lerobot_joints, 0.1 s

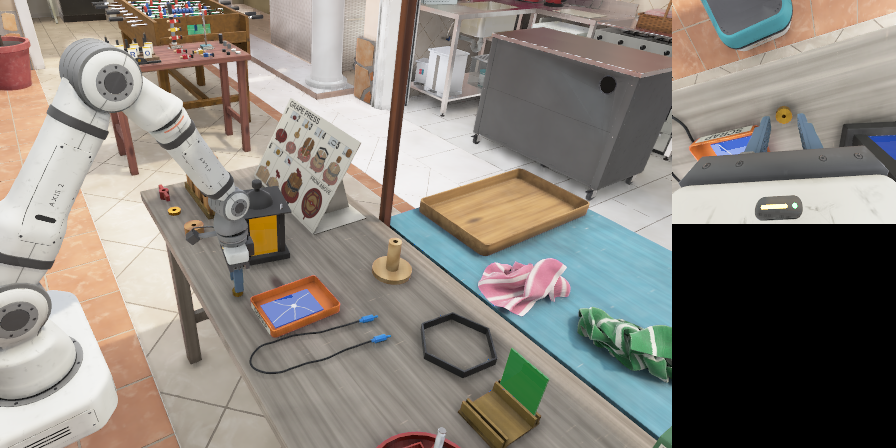R joints -8 30 122 0 28 23, 496 64 45, 0 0 -100, 25 97 0, 38. Torso joints 480. Camera 122 -787 810, 52 66 -55, 80 -60 4
{"j1.pos": -8.4, "j2.pos": 30.3, "j3.pos": 121.7, "j4.pos": -0.4, "j5.pos": 28.1, "j6.pos": 23.4, "grip.pos": 35, "t1.pos": 480.1}

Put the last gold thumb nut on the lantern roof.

{"j1.pos": -8.4, "j2.pos": 32.9, "j3.pos": 122.0, "j4.pos": -0.5, "j5.pos": 25.1, "j6.pos": 23.5, "grip.pos": 35, "t1.pos": 480.1}
